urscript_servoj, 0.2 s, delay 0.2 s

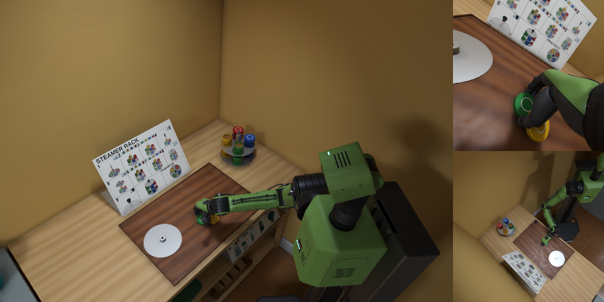R joints -9 34 111 -83 68, 406 -400 20, 0 0 -100, 55 -83 0, 53, tips 15 12 124, 24 80 125, 6 80 125, -11 43 56. Torso joints 719. Base. Camera 425 458 1259, -9 -72 -69, -100 8 4
servoj([-0.1612, 0.6012, 1.9289, -1.4560, 1.1813])
rq_move(115)
set_thumb([0.015, 0.012, 0.124])
set_index([0.024, 0.080, 0.125])
set_middle([0.006, 0.080, 0.125])
set_ring([-0.011, 0.043, 0.056])
set_torso([0.719])
set_base([0.000, 0.000, 0.0000])

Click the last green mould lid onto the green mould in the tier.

servoj([-0.1060, 0.6150, 1.9993, -1.6407, 1.2586])
rq_move(155)
set_thumb([0.016, 0.030, 0.122])
set_index([0.023, 0.070, 0.124])
set_middle([0.007, 0.071, 0.123])
set_base([0.000, 0.000, 0.0004])
